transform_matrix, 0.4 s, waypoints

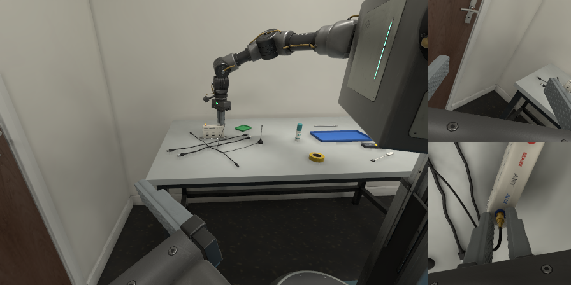R 608 -464 893, -1 -1 -100, 82 -57 0, 15. L 413 483 1110, 86 -50 -7, -48 -85 19, 110. Camera 282 544 1232, 31 -86 -40, -94 -34 -1
right matrix: 0.567 0.824 -0.006 0.608 0.824 -0.567 -0.008 -0.464 -0.010 0.000 -1.000 0.893; gripper: 0.015
left matrix: 0.157 -0.483 0.862 0.413 0.134 -0.854 -0.503 0.483 0.978 0.194 -0.070 1.110; gripper: 0.110

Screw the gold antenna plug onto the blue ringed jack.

right matrix: 0.568 0.823 -0.004 0.608 0.823 -0.568 -0.008 -0.464 -0.009 0.001 -1.000 0.893; gripper: 0.000
left matrix: 0.157 -0.482 0.862 0.413 0.134 -0.854 -0.502 0.483 0.978 0.194 -0.070 1.109
